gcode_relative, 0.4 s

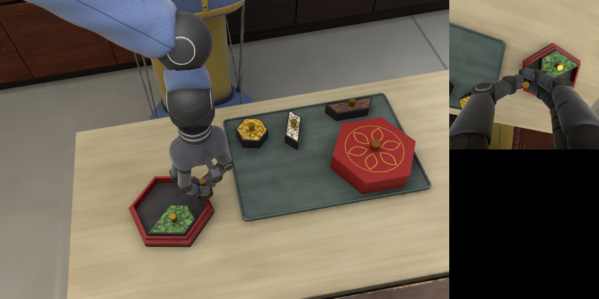R 765 -65 911, -1 -2 -100, 18 -98 1, 1, tips 0 -13 176, 15 6 176, -15 17 178. Camera 1248 -72 1693, -58 7 -81, 22 97 -7

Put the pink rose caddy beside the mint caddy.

G91 G1 X10.5 Y-17.2 Z-3.5 A-0.1 B0.4 C10.4 S0.0
